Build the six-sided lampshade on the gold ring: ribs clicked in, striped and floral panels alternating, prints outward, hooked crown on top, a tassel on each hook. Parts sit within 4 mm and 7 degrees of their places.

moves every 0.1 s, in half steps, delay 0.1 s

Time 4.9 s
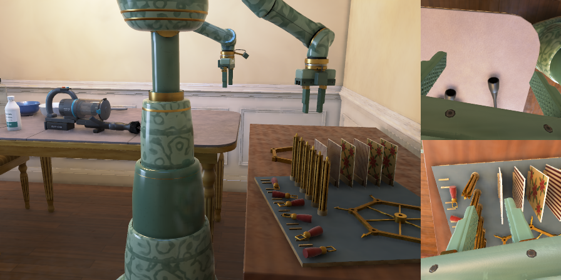C515 R582552539499600500597500524036e523461518 L524552705500600501472501404110e462465684

Re493524485 Le488522505
Re491526484 L499498498e487524503
Re491526484 Le487526503
Re493528485 Le488526505
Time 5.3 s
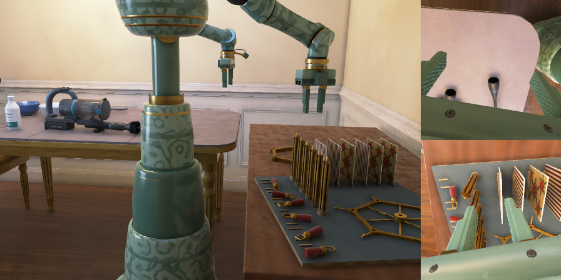C515 R582552539499600500597500524036e521467515 L524552705500600501472501404110e459470685

Re494530484 Le490528506
Re494532484 L500500500e490530506
R500498500e494532484 Le490532506
Re494534484 Le490532506
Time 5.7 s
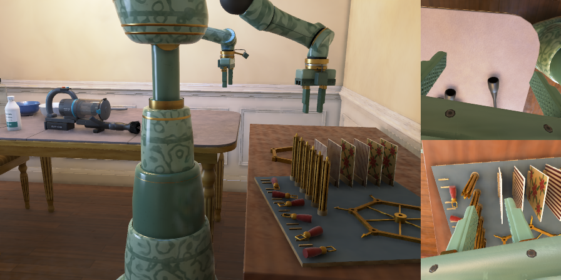C515 R582552539499600500597500524036e520473511 L524552705500600501472501404110e457476686

Re495536485 Le490534506
Re497536487 Le490536506
Re498536486 Le492536507
Re498536486 Le492536507
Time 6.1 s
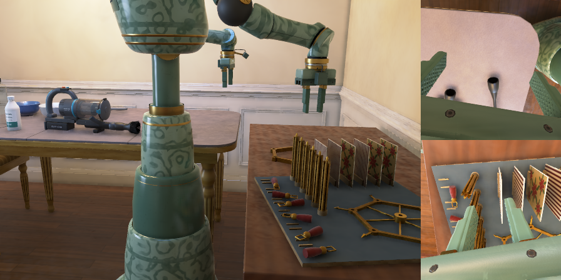C515 R582552539500600500597500524036e519481508 L524552705501600501472501404110e455484688

Re499536487 L499498498e494536508
Re501536489 Le494536508
Re502536490 Le497536508
Re502536490 L500500500498502501500e499536508
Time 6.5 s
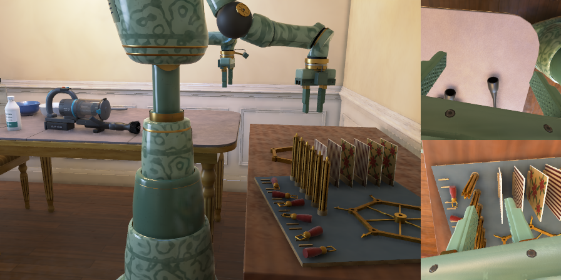C515 R582552538499600500597500524036e518489505 L524552705501600501473501404110e453492689

Re503536492 Le499536508
Re505536490 Le498536510
Re506536489 Le498536510
Re508536491 Le499536511
